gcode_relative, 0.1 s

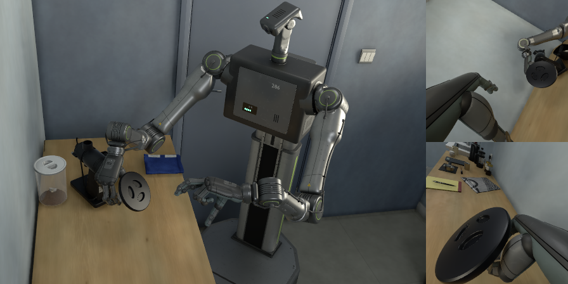R 723 -267 128, -10 20 -97, 99 14 -7, 37, tips 18 25 148, 28 77 149, 6 81 149, -12 51 67, -26 49 60. L 775 84 303, 49 -48 -73, -11 79 -60, 114, tips 18 13 147, 28 -122 149, 8 -125 149, -12 -48 79, -26 -46 71. Camera 1806 666 1300, -75 -39 -53, -52 85 10

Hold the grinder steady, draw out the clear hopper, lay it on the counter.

T1 G91 G1 X-0.6 Y4.5 Z-17.4 A-1.8 B-0.5 C-0.4 S22.0
